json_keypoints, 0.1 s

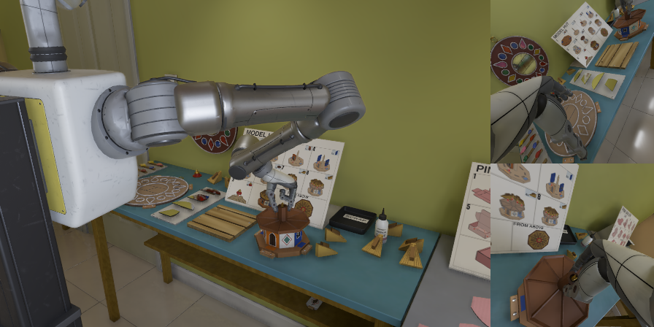R 565 -267 128, 1 -1 -100, 63 -78 2, 13, tips 15 30 134, 16 69 136, 7 48 68, -11 47 60. L 498 403 222, 0 0 -100, -82 57 0, 104, tips 9 10 133, 25 -112 135, 6 -113 135, -11 -113 131. Base. Camera -396 -704 650, 81 48 -33, 50 -86 -3
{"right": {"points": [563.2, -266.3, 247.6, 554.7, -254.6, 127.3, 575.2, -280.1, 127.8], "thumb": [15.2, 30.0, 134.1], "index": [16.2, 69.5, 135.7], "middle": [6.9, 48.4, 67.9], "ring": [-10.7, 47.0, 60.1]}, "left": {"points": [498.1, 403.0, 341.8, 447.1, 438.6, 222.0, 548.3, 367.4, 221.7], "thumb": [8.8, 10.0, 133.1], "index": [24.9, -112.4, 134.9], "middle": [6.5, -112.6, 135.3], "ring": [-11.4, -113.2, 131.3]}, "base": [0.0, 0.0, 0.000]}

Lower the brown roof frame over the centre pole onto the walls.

{"right": {"points": [562.2, -266.4, 246.0, 557.7, -259.7, 125.8, 570.2, -275.3, 126.1], "thumb": [18.7, 47.5, 129.6], "index": [18.7, 53.5, 131.2], "middle": [6.8, 48.2, 67.9], "ring": [-10.7, 47.1, 60.1]}, "left": {"points": [498.0, 403.1, 341.8, 447.0, 438.6, 221.9, 548.2, 367.5, 221.7], "thumb": [8.8, 9.9, 133.1]}}
